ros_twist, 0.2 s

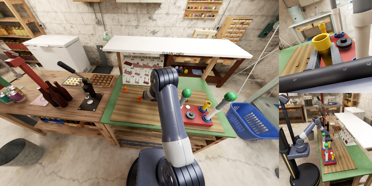R 483 -65 147, -6 -99 -9, -100 6 0, 25. Base. Camera 20 163 703, 68 8 -73, 11 -99 0

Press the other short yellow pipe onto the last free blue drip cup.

twist: {linear: {x: 0.006, y: 0.005, z: -0.025}, angular: {x: 0.00, y: 0.00, z: 0.00}}
gripper: {position: 0.001}
cmd_vel: {linear: {x: 0.000, y: 0.000}, angular: {z: 0.00}}
